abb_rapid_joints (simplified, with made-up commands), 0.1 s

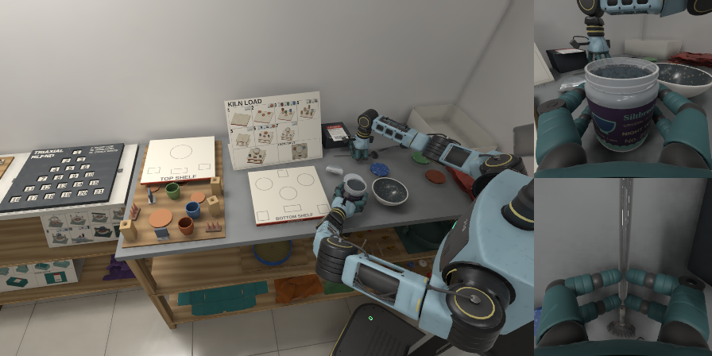R joints 47 45 -33 52 53 -89 40, 537 -482 -9, 0 0 -100, 68 -74 0, 2, tips 19 -8 107, 19 10 107, -19 9 107, -19 -10 107. L joints 75 3 -126 68 -121 -38 -69, 436 -208 52, 2 -100 -9, -100 -2 0, 77, tips 19 45 131, 19 -48 131, -19 -48 132, -19 45 132. Torso joints 718. Base. Camera 263 621 918, 41 -57 -72, -80 -60 2
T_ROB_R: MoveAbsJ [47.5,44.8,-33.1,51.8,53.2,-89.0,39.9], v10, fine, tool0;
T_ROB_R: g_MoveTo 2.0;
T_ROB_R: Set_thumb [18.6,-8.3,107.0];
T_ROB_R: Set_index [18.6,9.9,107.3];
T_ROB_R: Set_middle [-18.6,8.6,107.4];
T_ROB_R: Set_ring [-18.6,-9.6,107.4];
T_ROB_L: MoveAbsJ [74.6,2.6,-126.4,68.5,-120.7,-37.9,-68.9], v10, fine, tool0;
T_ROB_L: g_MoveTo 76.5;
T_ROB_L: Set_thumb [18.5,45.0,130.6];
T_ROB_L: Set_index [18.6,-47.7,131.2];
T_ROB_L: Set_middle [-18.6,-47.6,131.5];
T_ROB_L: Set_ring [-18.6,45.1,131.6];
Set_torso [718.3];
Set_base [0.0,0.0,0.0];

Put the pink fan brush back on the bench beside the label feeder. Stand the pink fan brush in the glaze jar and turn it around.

T_ROB_R: MoveAbsJ [47.6,45.4,-32.9,53.0,53.3,-90.1,40.3], v50, fine, tool0;
T_ROB_R: g_MoveTo 0.1;
T_ROB_R: Set_thumb [18.6,-0.8,102.2];
T_ROB_R: Set_index [18.6,-1.8,98.5];
T_ROB_R: Set_middle [-18.6,-3.1,98.6];
T_ROB_R: Set_ring [-18.6,1.9,98.7];
T_ROB_L: g_MoveTo 61.9;
T_ROB_L: Set_thumb [18.5,17.1,126.7];
T_ROB_L: Set_index [18.6,-5.8,123.3];
T_ROB_L: Set_middle [-18.6,-5.7,123.5];
T_ROB_L: Set_ring [-18.6,5.2,123.6];
